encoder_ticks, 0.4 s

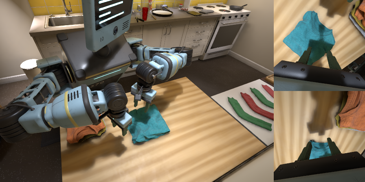R joints 139 31 -87 104 -74 95 -27, 485 -107 117, -1 3 -100, -98 -20 1, 52. L joints 139 25 -85 111 104 -91 17, 440 47 115, 2 -9 -100, -94 -34 1, 52. Torso joints 272. Base. Camera 781 -255 648, -58 45 -68, 59 81 4
3635,2402,1053,3233,1201,3129,1737,52,3629,2337,1082,3311,3237,1016,2241,52,272,0,0,2048

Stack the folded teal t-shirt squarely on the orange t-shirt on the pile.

3665,2412,1037,3291,1221,3104,1961,52,3610,2338,1099,3260,3236,986,2015,52,271,0,0,2048
